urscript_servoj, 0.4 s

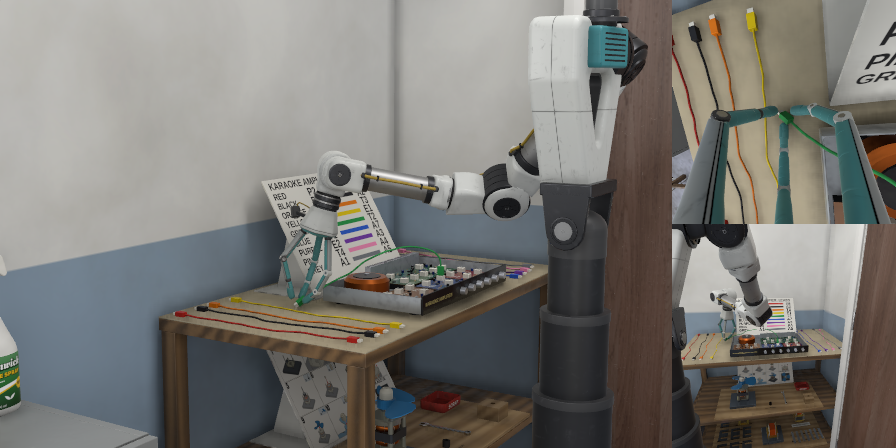R joints 38 16 -43 83 35 -85 167, 664 -86 866, 22 16 -96, -58 -77 -26, 22, tips 0 -17 199, 15 9 200, -15 9 199. Torso joints 496. Base. Camera -606 1649 1345, 55 -82 -15, -83 -56 0
servoj([0.6585, 0.2816, -0.7587, 1.4463, 0.6095, -1.4880, 2.9175])
rq_move(222)
set_thumb([0.000, -0.017, 0.199])
set_index([0.015, 0.009, 0.200])
set_middle([-0.015, 0.009, 0.199])
set_torso([0.496])
set_base([0.000, 0.000, 0.0000])

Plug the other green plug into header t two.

servoj([0.7313, 0.1902, -0.7350, 1.3189, 0.5860, -1.6305, 2.8877])
set_index([0.015, 0.009, 0.199])
